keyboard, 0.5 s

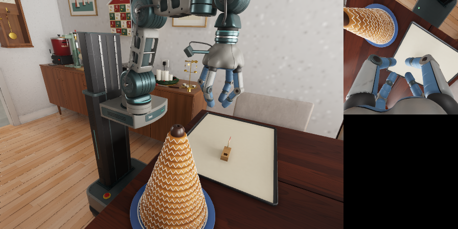R 144 173 501, 0 100 0, 71 0 70, 38, tips 0 -28 158, 29 0 158, 0 29 158, -29 0 158. Base. Camera 478, 2 41 91, 100 -4 0

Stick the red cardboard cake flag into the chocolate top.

> d61 f31 w70 q20
